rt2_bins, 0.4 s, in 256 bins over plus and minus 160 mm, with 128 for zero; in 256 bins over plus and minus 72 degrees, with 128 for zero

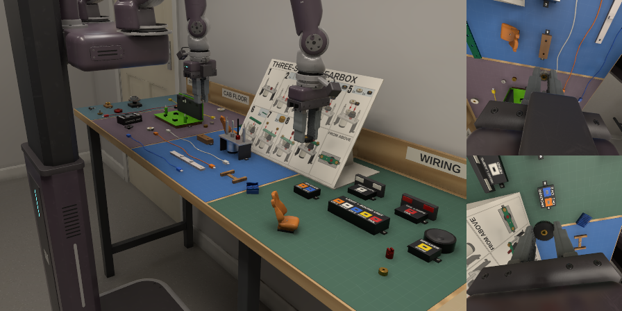R 340 -469 141, -1 1 -100, -100 0 1, 34. L 324 -11 143, 1 0 -100, -100 0 -1, 16. Base. Camera -378 -1159 464, 55 76 -36, 81 -58 1

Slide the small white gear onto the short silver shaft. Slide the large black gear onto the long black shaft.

0 132 124 128 128 128 128 175 137 57 129 128 128 128 224 128 128 128
